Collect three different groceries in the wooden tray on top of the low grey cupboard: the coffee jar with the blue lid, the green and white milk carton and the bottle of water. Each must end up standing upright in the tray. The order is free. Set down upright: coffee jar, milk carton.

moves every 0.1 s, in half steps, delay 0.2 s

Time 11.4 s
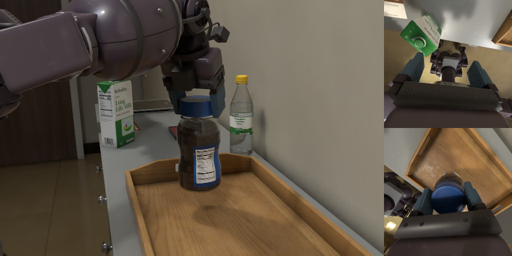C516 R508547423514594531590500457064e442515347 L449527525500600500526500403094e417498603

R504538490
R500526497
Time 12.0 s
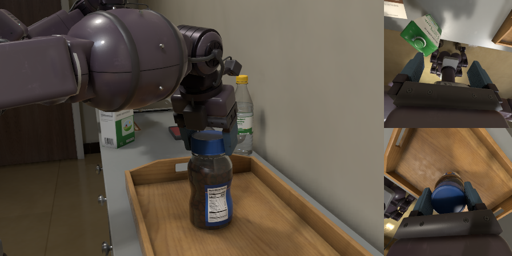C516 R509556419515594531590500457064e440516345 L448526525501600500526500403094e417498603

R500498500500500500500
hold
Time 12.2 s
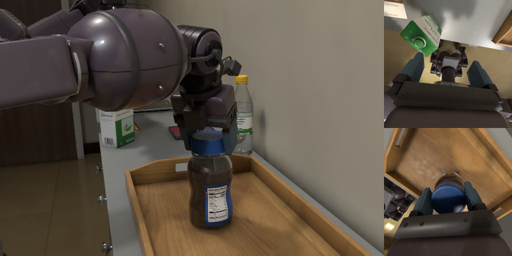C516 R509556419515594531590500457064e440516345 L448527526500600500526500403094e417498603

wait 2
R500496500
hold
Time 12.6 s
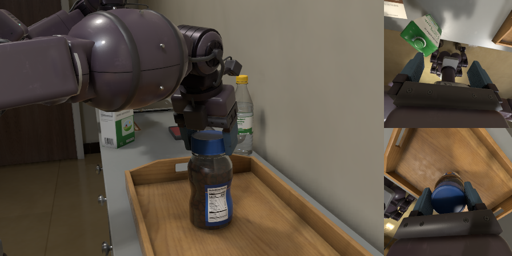C516 R510556419515594531590500457064e440516345 L449527525500600500526500403094e417498603

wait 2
R500496500500500500518
R500500500
hold
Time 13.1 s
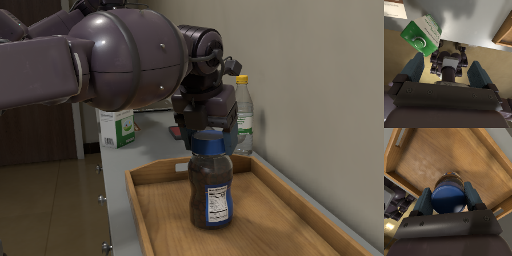C516 R510556419515594531590500457066e440516345 L449527525500600500526500403094e417498603

hold
R500502500500500500503
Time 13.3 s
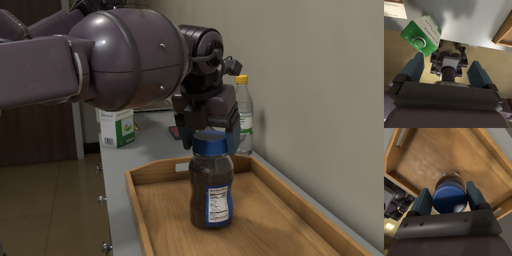C516 R510556419515594531590500457082e440516345 L448526525501600500526500403094e417498603

R500490500 L499500504500496500500
R497472500500500500505 L496500510500488500500
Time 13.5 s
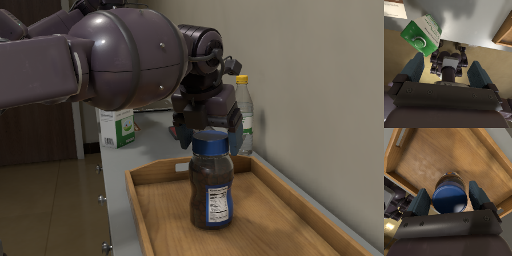C516 R510556419515594531590500457085e440516345 L449527525500600500526500403094e417498603

R499448499 L491500519500478500500
R500428494500502500503 L487502523500470500500
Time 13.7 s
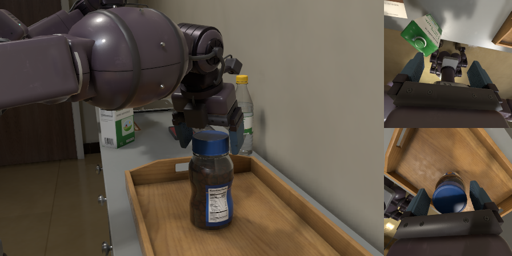C516 R509552419515594531590500457090e440516345 L448527527500600500532500405094e416498604

R499418483 L487504526500466500500
R498416466 L487506529500464500500
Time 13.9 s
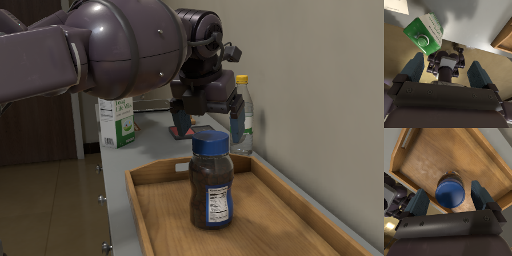C516 R509544418515594531590500456093e440515346 L446527530500600500543500410094e413499606

R499424445 L487508529500464500500
R497436429 L487512529500464500500
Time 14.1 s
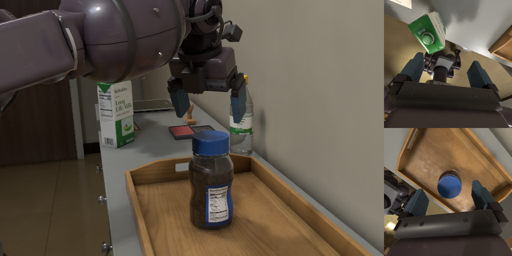C516 R509537415515594531590500457093e439514345 L445528532500600500552500415094e410499608

R495450420 L487516526500464500500
R495466417 L488518525499462501500
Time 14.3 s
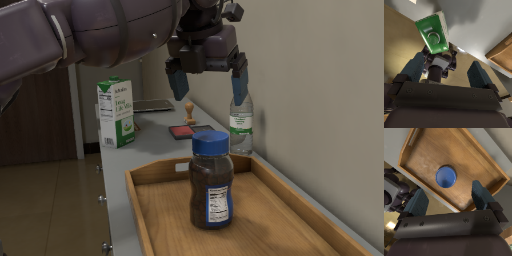C516 R509529407515594531590500457093e437514343 L444529535501600500564500423094e406500611

R497482429 L491520522500464500500
R498492446497500500500 L492522517500466500500e476502511
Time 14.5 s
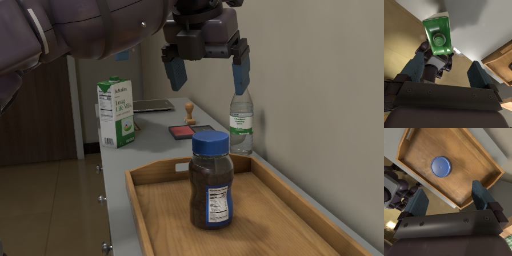C516 R508525398515594532590500457093e433514341 L443531538500600500574500433094e403501613

R498496466 L494522513500472500500
L495520509500478500500
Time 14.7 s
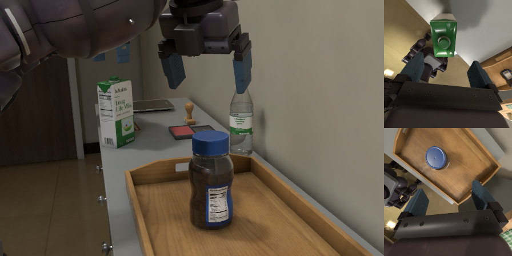C516 R508525392515594531590500457093e431514339 L442534540500600500582500443094e401501614

L499516504500486500500
R501502501
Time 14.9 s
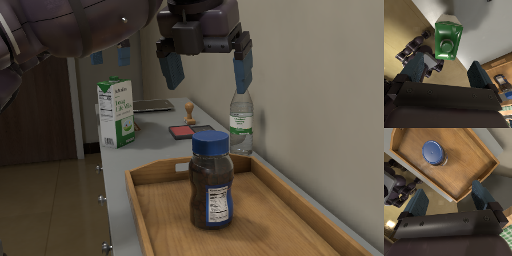C516 R507524390515594531590500457093e430514339 L441536541500600500587500452094e399502615

hold
R499498499 L499498499
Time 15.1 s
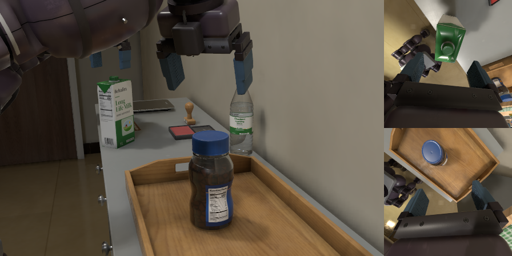C516 R507525390514594531590500457093e430514339 L441537541500600500588500453094e399502616

hold
L503514506
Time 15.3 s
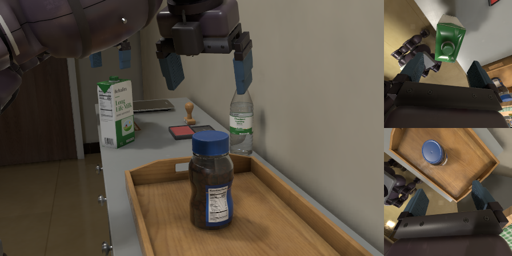C516 R507524390515594531590500457093e430514339 L441536541501600500588499452094e399502615

L504530517
L504552520
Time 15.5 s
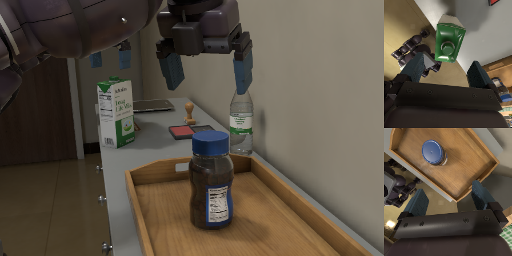C516 R507524390515594531590500457093e430514339 L442538541501600500588499452094e399503616

L503570511
L502570504
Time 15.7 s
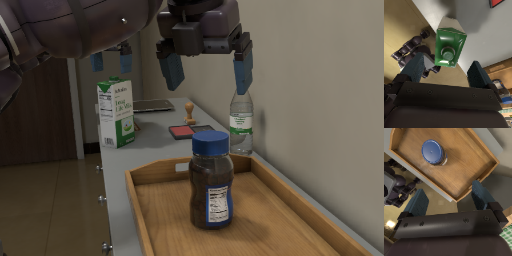C516 R507524390515594531590500457093e430514339 L442545544501600500588499452094e398505617

L501554501
L500530500
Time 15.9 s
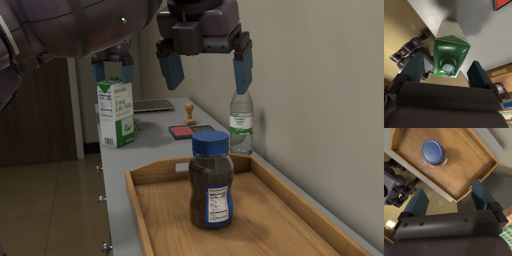C516 R507525390515594531590500457093e430514339 L442551544500600500588500452094e398508618

L500512500
hold
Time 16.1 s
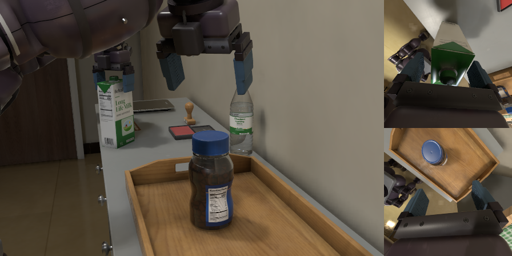C516 R507524390515594531590500457093e430514339 L442555544501600500588500452094e398510618

L500500500500500500460
L500498500500500500460
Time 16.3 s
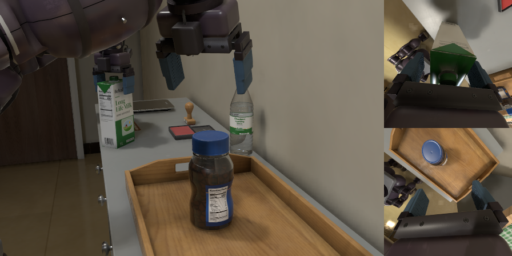C516 R507524390515594531590500457093e430514339 L442555544501600500588500452094e398510619

L499498499500500500460
L500500500500500500460
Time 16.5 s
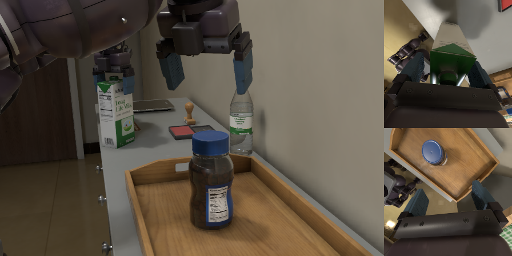C516 R507524390515594531590500457093e430514339 L442555544501600500588500452087e398510619

L500500500500500500460
L500500500500500500460
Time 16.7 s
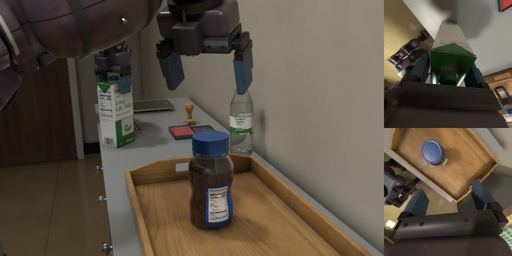C516 R507524390515594531590500457093e430514339 L442555544501600500588499452060e398510618

L500500500500500500490
L500490500500500500490
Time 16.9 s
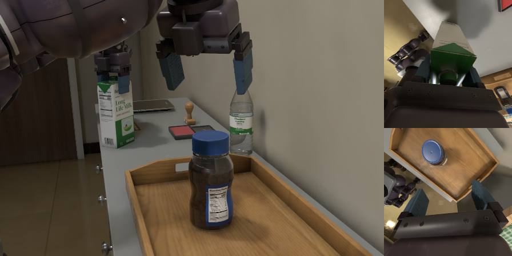C516 R507524390515594531590500457093e430514339 L442555544501600500588500452060e398510618

L500476500500500500490e496486499
L500458500e494478495
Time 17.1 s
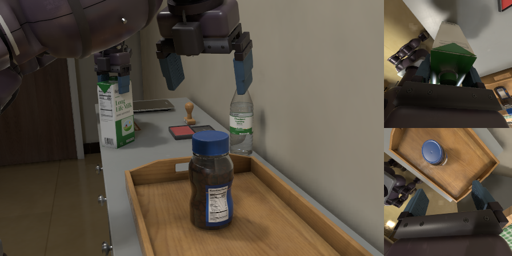C516 R507525390515594530590500457093e430514339 L442554544500600500588500452060e399510618

L500448500
L500454500
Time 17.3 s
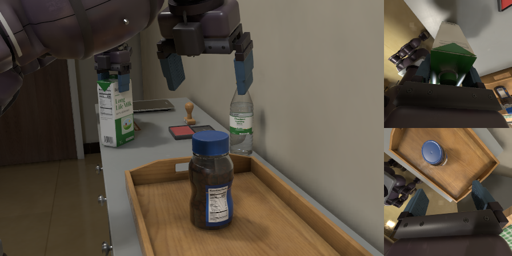C516 R508525390515594531590500457093e431515339 L442551544500600500588500452060e398508618

L500476500500500500500
L501490499
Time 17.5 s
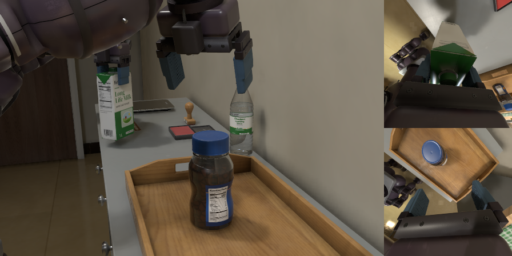C516 R507524390515594531590500457093e430515339 L442546544500600500588500452060e397506618

hold
hold
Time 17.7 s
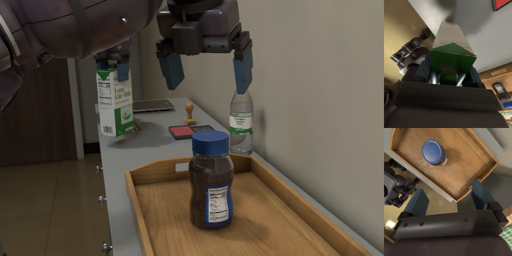C516 R507525390515594530590500457093e430515339 L442546544500600500588500452060e398506618

hold
L505478488
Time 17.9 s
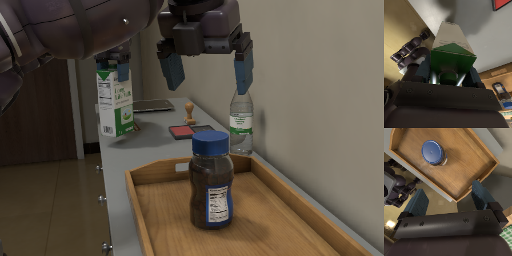C516 R507524390515594531590500457093e430515339 L442546544500600500588500452060e398506618

L513462474
L525452449500502500500
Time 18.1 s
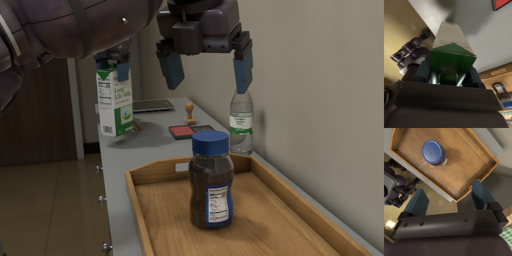C516 R507524390515594530590500457093e430515339 L443544543500600500588500452060e399505617

L534456428500506500500
L541464413499510499500e582472437
